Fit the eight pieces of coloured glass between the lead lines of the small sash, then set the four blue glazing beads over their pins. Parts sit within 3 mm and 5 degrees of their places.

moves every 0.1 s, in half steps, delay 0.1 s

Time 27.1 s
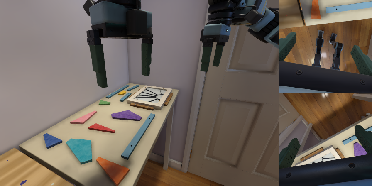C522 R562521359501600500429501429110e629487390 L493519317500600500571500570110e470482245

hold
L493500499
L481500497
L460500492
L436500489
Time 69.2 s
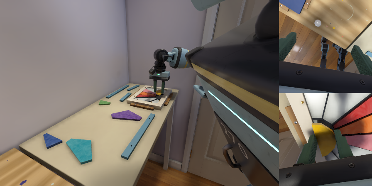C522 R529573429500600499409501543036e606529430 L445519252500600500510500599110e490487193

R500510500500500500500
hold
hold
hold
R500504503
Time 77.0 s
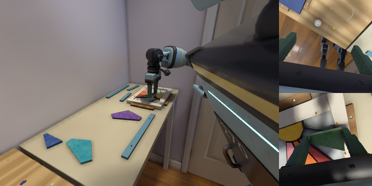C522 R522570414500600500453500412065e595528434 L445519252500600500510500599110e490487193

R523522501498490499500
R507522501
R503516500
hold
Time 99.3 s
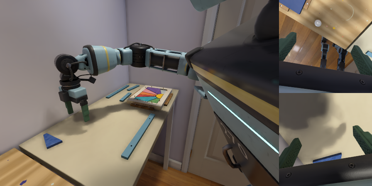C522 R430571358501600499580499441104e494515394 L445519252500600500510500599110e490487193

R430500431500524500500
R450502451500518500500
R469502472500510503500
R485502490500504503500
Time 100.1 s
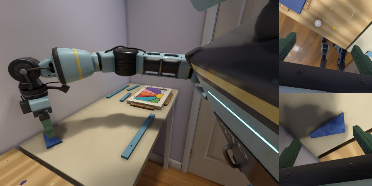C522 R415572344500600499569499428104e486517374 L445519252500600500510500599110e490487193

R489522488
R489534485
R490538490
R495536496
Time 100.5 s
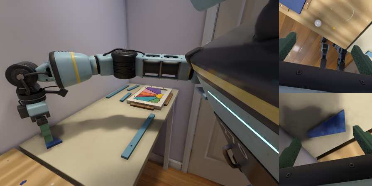C522 R413577341500600499569499428104e485521369 L445519252500600500510500599110e490487193

R498526499
R500514500
R500506500
R500502500
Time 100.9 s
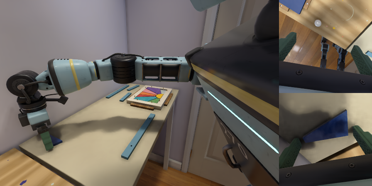C522 R413582341500600499569499428104e485523369 L445519252500600500510500599110e490487193

R500502500500500500480
R500500500
hold
hold
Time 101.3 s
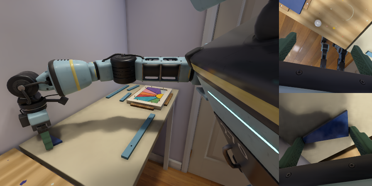C522 R413582341500600500569499428088e485523369 L445519252500600500510500599110e490487193

hold
R500498500500500500494
hold
R500500500
hold
R500498500
R500486500
R500470500
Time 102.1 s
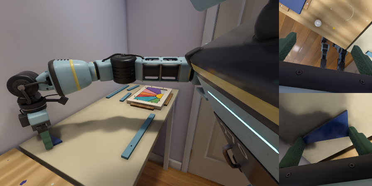C522 R413582341500600500569499428087e485522369 L445519252500600500510500599110e490487193

R502454501
R505444504500498500500
R518454515500492500500
R537474531500484500500e518474572
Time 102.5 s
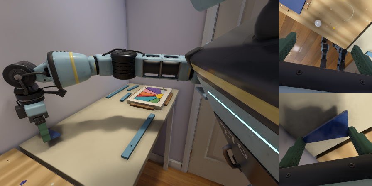C522 R414572341500600499570500429087e486517372 L445519252500600500510500599110e490487193

R556490552500474500500e532480602
R574496564498468499500e546482616
R588498573498462499500e557486620
R594502578498458499500e566494617
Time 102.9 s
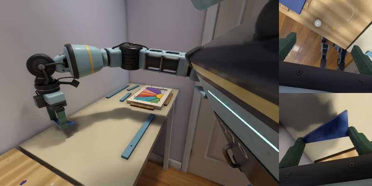C522 R427569353499600499583500444087e495512396 L445519252500600500510500599110e490486193

R600504583501458498500e574502611
R599496584501456498500
R597496583501456498500
R599500584500456497500
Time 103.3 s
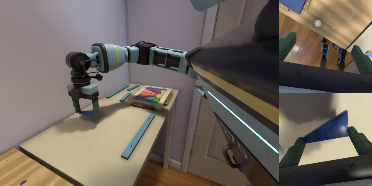C522 R448569371500600500597500474087e513513418 L445519252500600500510500599110e490487193

R599500584500456500500
R599500584500456500500
R599500584501456498500
R597500583501458498500
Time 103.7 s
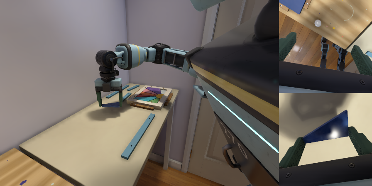C522 R470570389500600499600500506087e537517433 L445519252500600500510500599110e490487193

R596500585501458498500
R596498585500456500500
R597498583500456500500
R597500583501458498500
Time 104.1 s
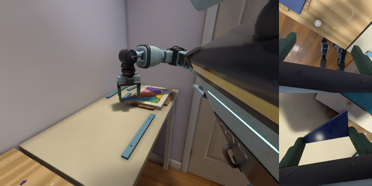C522 R491570407500600499592501538087e565522439 L445519252500600500510500599110e490487193

R597500583501456498500e621530491
R597500583501456498500e621536483
R597500583501456498500e609536476
R597500583501456498500
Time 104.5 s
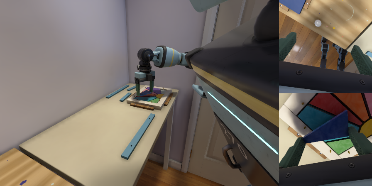C522 R513570424500600499575501566087e591529436 L445519252500600500510500599110e490487193

R597500583501456498500e596504465
R594500583501458498500e590484463
R583500572501462498500e572478463
R568502559502470501500e554476469
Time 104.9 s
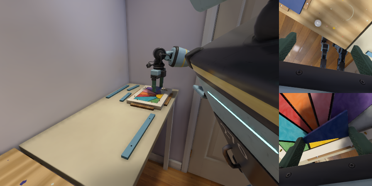C522 R533570442501600499551501586087e609528428 L445519252500600500510500599110e490486193

R545510540502480501500e532482480
R523516522501488498500
R508520509501494498500
R503520503
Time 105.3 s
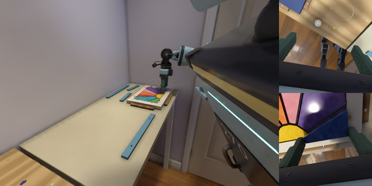C522 R542572449501600500539500592087e614525425 L445519252500600500510500599110e490487193

R500510500
hold
hold
R498512499
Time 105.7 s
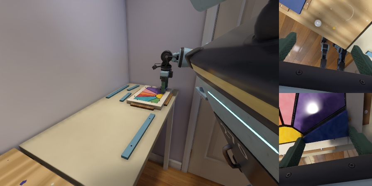C522 R542575449501600500539500592087e614525424 L445519252500600500510500599110e490487193

R500520497
R501518498
R500510500
hold
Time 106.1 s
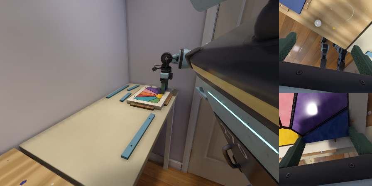C522 R542578449501600500539500592087e615525424 L445519252500600500510500599110e490487193

hold
R500500500500500500510
R500500500500500500507
hold
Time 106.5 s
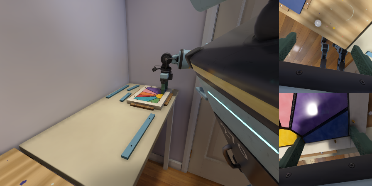C522 R542578449501600499539500592094e615525424 L445519252500600500510500599110e490487193

hold
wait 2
R500490500
R500480500
R498472499e499504502
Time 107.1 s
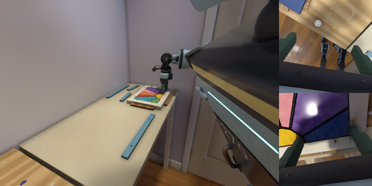C522 R542577449501600500539500592094e615525424 L445519252500600500510500599110e490487193

R494468501500498500486
R482478509500488500500
R466492519500476500472
R442498532500460500500
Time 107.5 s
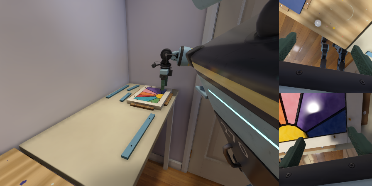C522 R540571450501600500533500594073e611525427 L445519252500600500510500599110e490486193

R422500544500448500484e420498540
R408502551500438500500e406502542
R403502555500434500484
R400500558502432501500
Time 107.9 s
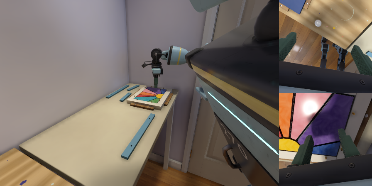C522 R522571460501600499493501600043e591524436 L445519252500600500510500599110e490487193

R400502558502432501500
R397500558502430501500
R399500556502432501500
R411500551502440501500
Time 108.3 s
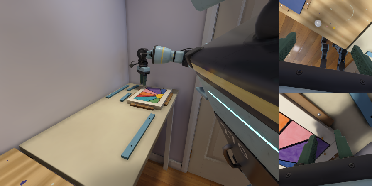C522 R501571473500600499445501583035e566522439 L445519252500600500510500599110e490487193

R426502542503448500500
R448502532503464500500
R469502521503478500500
R488500511502490501500
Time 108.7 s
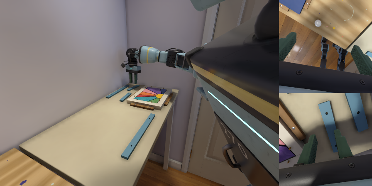C522 R486572481501600499421501561035e548522437 L445519252500600500510500599110e490487193

hold
hold
R500500500
R500502503
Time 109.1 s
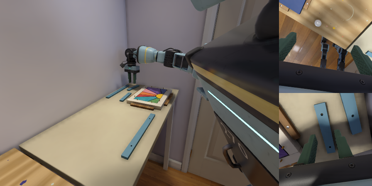C522 R485571481500600500419500558035e548522437 L445519252500600500510500599110e490487193

R506512508
R513524513
R514538514
R511546515
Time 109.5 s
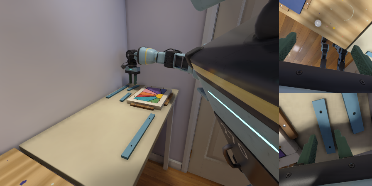C522 R487576484500600500419500559035e549524437 L445519252500600500510500599110e490487193

R506540508
R502530501
R500516500
hold
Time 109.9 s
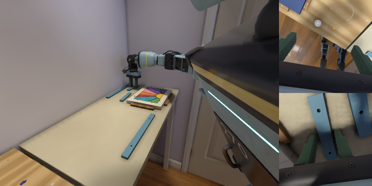C522 R488583485500600500419500559035e548526437 L445519252500600500510500599110e490487193

hold
R500500500500500500483
hold
hold
hold
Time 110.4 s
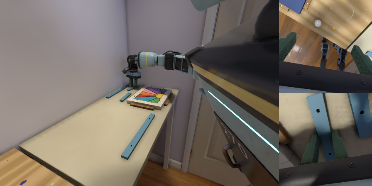C522 R488583485500600500419500559023e548526437 L445519252500600500510500599110e490487193

hold
R500500500500500500493
hold
R500500500500500500504
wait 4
R500488500
R498474499
R498456499
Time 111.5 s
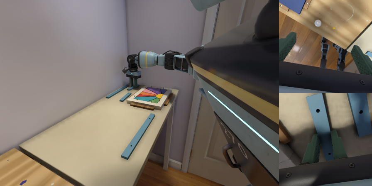C522 R488581485500600499419500559023e549525437 L445519252500600500510500599110e490487193

R500446500
R504454498500504500500
R512470495500512500500
R526486488500524500500
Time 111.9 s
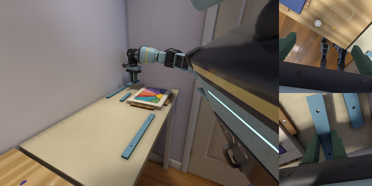C522 R489571484500600500421500562023e550523437 L445519252500600500510500599110e490487193

R539496481500538500500
R556500473500552500500
R565500468499562502500
R569500466499566502500
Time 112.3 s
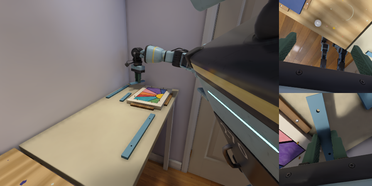C522 R500571479500600501449499586023e566522439 L445519252500600500510500599110e490487193

R572500466497568500500e586504496 Le499500502
R572500466497568500500
R571500465499568502500
R569500466498568499500
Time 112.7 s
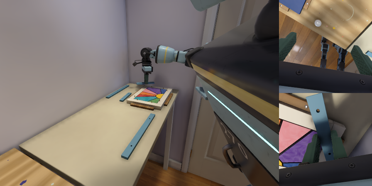C522 R516571471499600500497500600023e585523437 L445519252500600500510500599110e490487193

R565500468498564499500e567506482
R556500473498554499500e555510483
R543500479500542500500
R526506488500526500500
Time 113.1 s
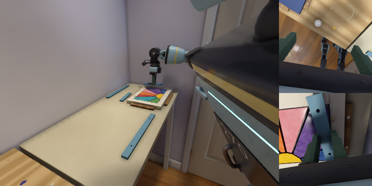C522 R528571465500600500537500593023e598524433 L445519252500600500510500599110e490487193

R512512495500512500500
R504512498
R503510500
R502506501
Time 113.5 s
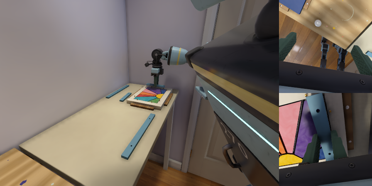C522 R530573464500600500542500591023e600524432 L445519252500600500510500599110e490487193

hold
hold
hold
R506500505
R514502509
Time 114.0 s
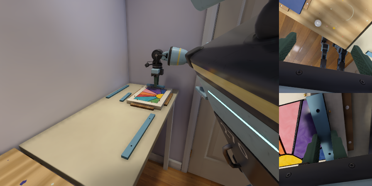C522 R530573465500600500542500591023e600524432 L445519252500600500510500599110e490487193

R518502512
R517502511500502500500
R511500509
R506502505
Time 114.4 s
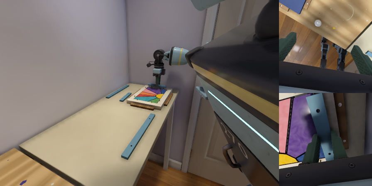C522 R533574467500600500542500591023e602524432 L445519252500600500510500599110e490487193

R503506503
R502510501
R500512500
R500510500
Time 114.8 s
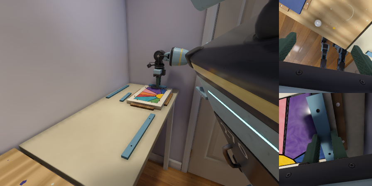C522 R534576467500600500542500591023e602524431 L445519252500600500510500599110e490487193

R500508500
R500508500
hold
hold
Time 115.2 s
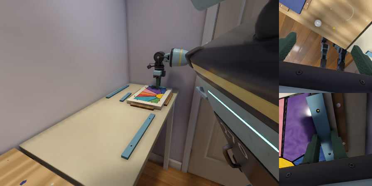C522 R534577467500600500542500591023e602524431 L445519252500600500510500599110e490487193

hold
R500500500500500500510
R500500500500500500508
hold
hold
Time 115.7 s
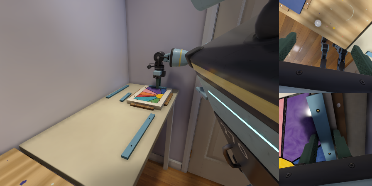C522 R534577468500600500542500591031e602524431 L445519252500600500510500599110e490487193

hold
hold
R500490500
R498478499
R497472497500502500500
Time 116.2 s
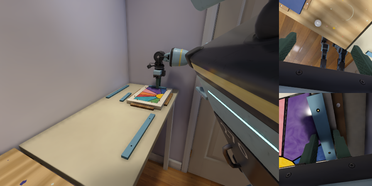C522 R534575467500600500542500591031e602524431 L445519252500600500510500599110e490487193

R493472496500504500500e492504504
R479484491500516500500e484508507
R462494484500530500500
R438500475500546500500
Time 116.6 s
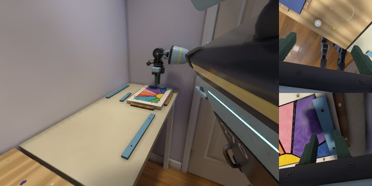C522 R529571465500600500553500585031e599525433 L445519252500600500510500599110e490487193

R420500465500560500500
R409500459499568502500
R407502459499572502500
R407500459500572500500
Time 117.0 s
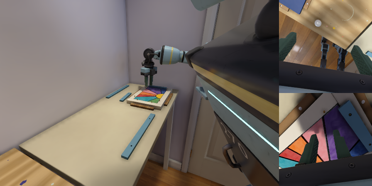C522 R511571457500600500587500550031e585523437 L445519252500600500510500599110e490487193

R405500458500572500500
R405500458499574502500
R407500459499572502500
R417502462499566502500
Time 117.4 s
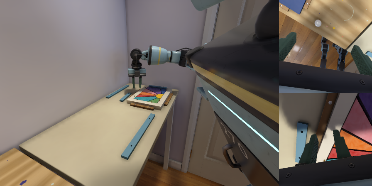C522 R490571449500600500600500498031e566522439 L445519252500600500510500599110e490487193

R430502468500556500500
R448500478500540500500
R467500486500524500500
R487500494500512500500
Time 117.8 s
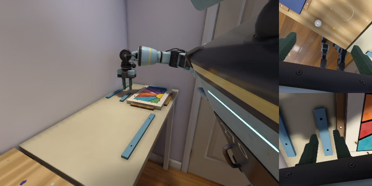C522 R478571443501600500595499467031e555523438 L445519252500600500510500599110e490487193

hold
hold
R496512489
R492526478499500502500
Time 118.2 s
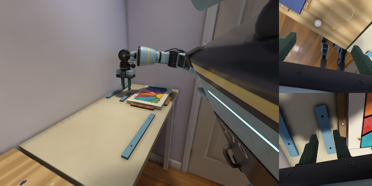C522 R478572442501600500594499466031e554523438 L445519252500600500510500599110e490487193

R492538478
R497544487
R499542494
R500532500
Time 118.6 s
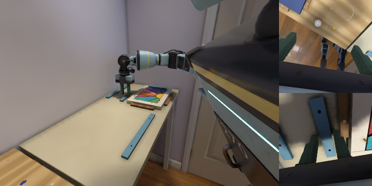C522 R477581439500600499594499466031e554525438 L445519252500600500510500599110e490487193

R500516500
hold
R500500500
R500500500500500500487
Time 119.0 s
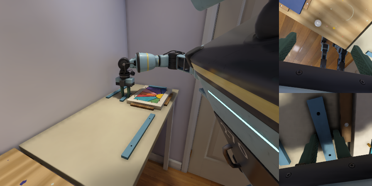C522 R476583439500600499594500466031e554525438 L445519252500600500510500599110e490487193

hold
R500500500
hold
R500500500500500500493
hold
R500500500500500500504
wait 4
R500488500
R500472500e502488501
